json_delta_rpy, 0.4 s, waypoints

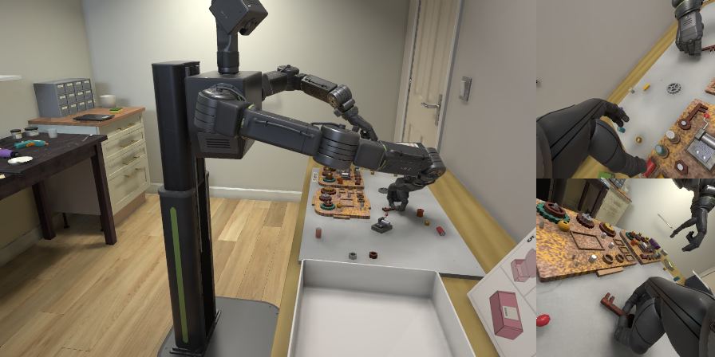R 568 -24 833, -1 0 -100, -42 91 0, 0, tips 14 28 90, 16 44 92, 5 38 52, -9 36 47, -18 35 43. L 481 281 948, 0 0 -100, -98 17 0, 58, tips 13 -4 105, 20 -75 106, 5 -75 106, -8 -33 55, -18 -33 49. Base. Camera 348 -1101 1314, -15 93 -35, 99 16 0

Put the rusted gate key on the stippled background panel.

{"right": {"position": {"x": 0.0, "y": 0.3, "z": -7.5}, "rotation": {"roll": -0.1, "pitch": 0.0, "yaw": -0.1}, "thumb": {"thumb_x": 1.6, "thumb_y": 11.0, "thumb_z": -5.5}, "index": {"index_x": 2.7, "index_y": -11.0, "index_z": -7.3}, "middle": {"middle_x": 0.0, "middle_y": 0.0, "middle_z": -0.1}, "ring": {"ring_x": 0.3, "ring_y": -0.2, "ring_z": 0.2}, "little": {"little_x": 0.5, "little_y": -0.5, "little_z": 0.4}}, "left": {"position": {"x": 0.1, "y": 0.2, "z": -0.1}, "grip": 0.72, "thumb": {"thumb_x": 0.1, "thumb_y": -0.1, "thumb_z": 0.0}, "index": {"index_x": 0.7, "index_y": -0.5, "index_z": -0.1}, "middle": {"middle_x": 0.0, "middle_y": 0.1, "middle_z": 0.0}, "ring": {"ring_x": 0.0, "ring_y": 0.0, "ring_z": 0.1}, "little": {"little_x": 0.7, "little_y": 0.2, "little_z": -0.6}}}
